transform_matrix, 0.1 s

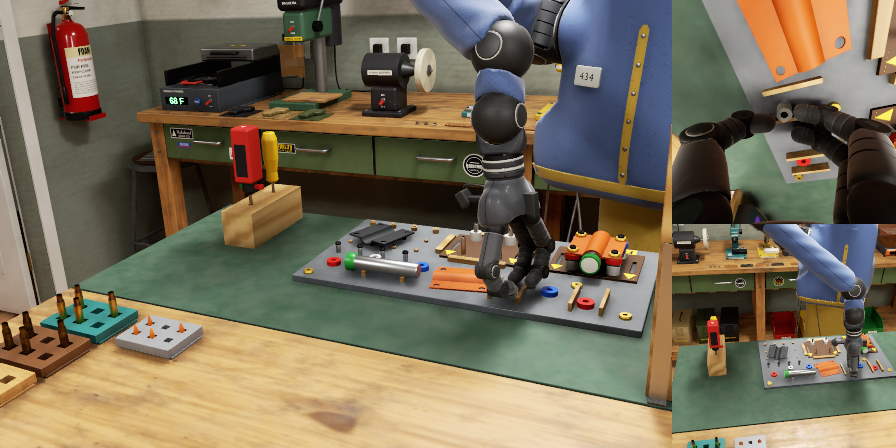R 675 169 28, 0 14 -99, -100 -8 -1, 19, tips 0 -22 159, 15 20 160, -15 20 160. Camera 1516 794 515, -59 -74 -34, -77 64 -6
matrix: 0.083 -0.997 -0.004 0.675 -0.986 -0.082 0.144 0.169 -0.144 -0.008 -0.990 0.028; gripper: 0.019; thumb: 0.000 -0.022 0.159; index: 0.015 0.020 0.160; middle: -0.015 0.020 0.160

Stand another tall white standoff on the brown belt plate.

matrix: 0.082 -0.997 -0.004 0.675 -0.986 -0.082 0.144 0.169 -0.144 -0.007 -0.990 0.028; gripper: 0.013; thumb: 0.000 -0.020 0.159; index: 0.015 0.015 0.160; middle: -0.015 0.015 0.160
